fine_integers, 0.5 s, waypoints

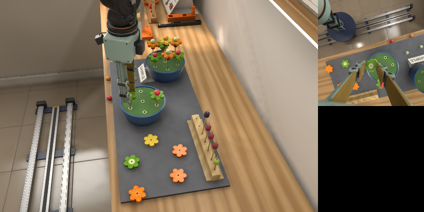R 556 380 983, -1 -1 -100, 40 92 -2, 45. Camera 534 -357 1648, 12 69 -71, 99 -17 1
55600,38042,98267,-6416,-30712,250,4516

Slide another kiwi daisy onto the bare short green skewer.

55982,40199,97667,-8131,-30319,-44,4465
